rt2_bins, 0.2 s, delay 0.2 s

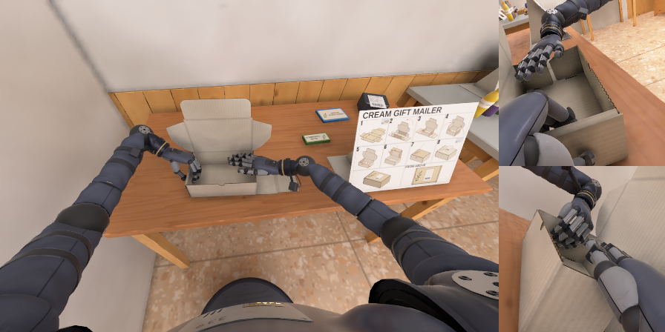R 524 -52 794, 5 57 -82, 40 74 54, 28, tips 52 106 73, 26 143 97, 4 154 102, -18 144 97, -40 121 87. L 524 163 821, -42 -16 -89, 2 98 -19, 4, tips 15 -38 122, 20 -57 123, 4 -57 123, -12 -57 120, -28 -61 109. Base. Head -7 51. Camera 121 -9 1370, 63 -8 -77, -12 -99 0

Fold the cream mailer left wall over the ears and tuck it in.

0 128 128 128 128 128 128 181 127 128 128 128 128 128 128 128 128 128 128 128 128 128 128 128 128 128 128 128 128 255 128 128 128 128 130 128 128 128 128 128 129 128 128 127 128 128 128 128 128 128
